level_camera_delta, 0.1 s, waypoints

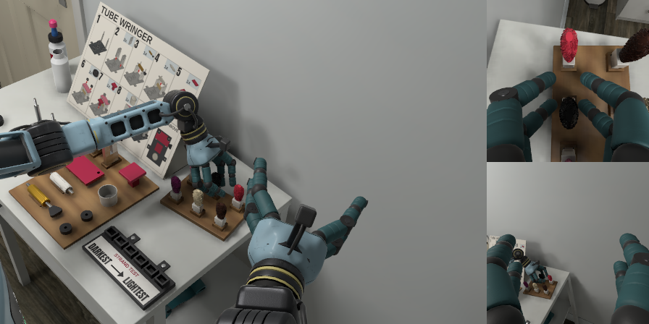R 116 489 451, 30 7 95, 94 13 -31, 112, tips 19 -66 131, 19 66 131, -19 66 131, -19 -66 131. L 21 928 873, 46 83 -31, -57 0 -82, 26, tips 19 21 131, 19 -21 131, -19 -21 131, -19 21 131. Base. Camera 980, 6 69 72, 100 -8 0

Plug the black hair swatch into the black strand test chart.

R501500500500500500500 L500500500499499499489t500494500i500506500m500506500r500494500 B500500499
